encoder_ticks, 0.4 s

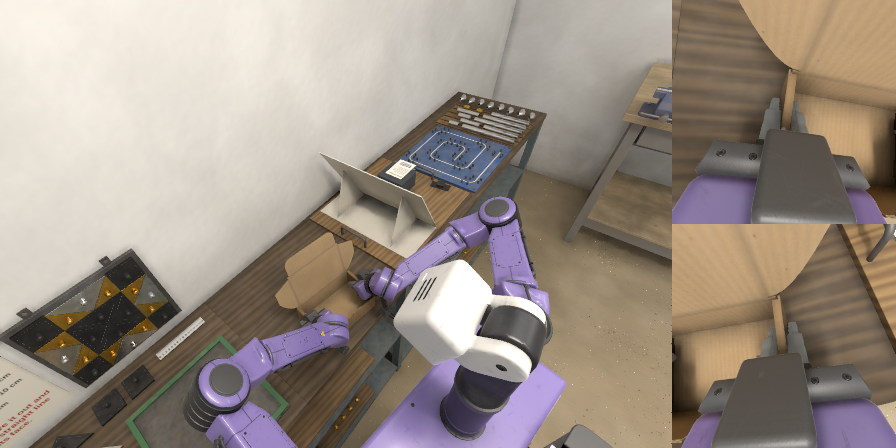R joints 103 57 55 128 -128 -72 115, 515 -197 29, 69 -1 -72, -2 -100 0, 14. L joints 111 10 53 110 -108 -73 137, 517 3 27, 68 -1 -73, -2 -100 0, 14. Torso joints 674. Base. Camera 27 213 976, 56 -41 -72, -66 -74 -9
3222,2692,2673,3507,594,1225,3352,14,3312,2162,2646,3300,819,1213,3603,14,674,0,0,2048

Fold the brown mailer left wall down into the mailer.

3223,2691,2674,3503,596,1227,3350,11,3314,2161,2645,3296,821,1220,3598,12,672,0,0,2048
